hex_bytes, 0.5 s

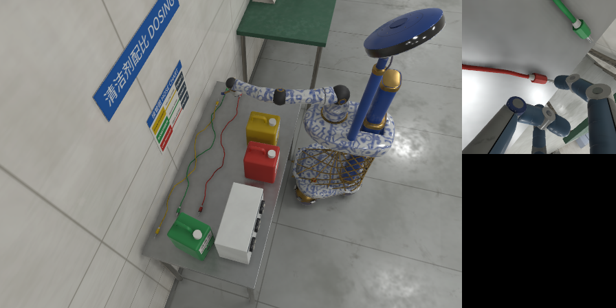R -75 1707 1549, 13 87 48, 24 -50 83, 46, tips 0 29 102, 28 16 146, -28 16 146. Base. Camera 2559, -6 85 53, 100 8 0

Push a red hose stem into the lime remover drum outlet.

8037D09D57F680B7F8AD0800800800800800800800800800800800800
